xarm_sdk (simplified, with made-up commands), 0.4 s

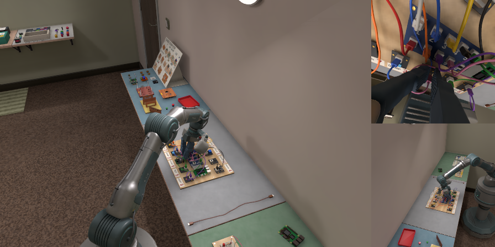R 583 239 44, -43 3 -90, -17 -99 4, 9. Base. Camera -148 -598 1063, 54 61 -58, 73 -68 -3
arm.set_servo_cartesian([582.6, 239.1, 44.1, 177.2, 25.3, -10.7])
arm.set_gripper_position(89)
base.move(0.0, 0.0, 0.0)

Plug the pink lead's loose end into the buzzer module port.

arm.set_servo_cartesian([586.7, 252.0, 43.8, 177.2, 25.3, -10.7])
arm.set_gripper_position(64)
base.move(-0.1, -0.2, 0.0)
